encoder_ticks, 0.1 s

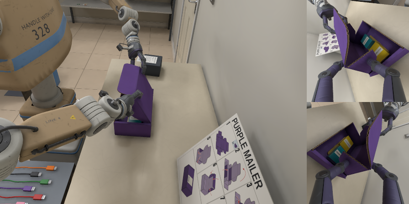R joints 58 52 -84 109 -24 2 81, 397 -102 171, 25 80 -55, 51 37 78, 45, tips 0 -31 146, 0 31 146. L joints 58 52 -84 109 -25 1 81, 397 98 171, 25 -80 -55, -51 37 -78, 46, tips 0 31 146, 0 -32 147. Torso joints 584. Base. Camera 460 -692 702, 1 75 -66, 100 4 6
2710,2644,1090,3288,1770,2066,2966,45,0,-31,146,0,31,146,2711,2637,1090,3286,1768,2063,2967,46,0,31,146,0,-32,147,584,0,0,2048

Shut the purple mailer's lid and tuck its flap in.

2624,2667,1074,3304,1892,2054,2797,44,0,-31,146,0,29,146,2621,2661,1074,3304,1895,2052,2794,44,0,31,146,0,-30,147,584,0,0,2048
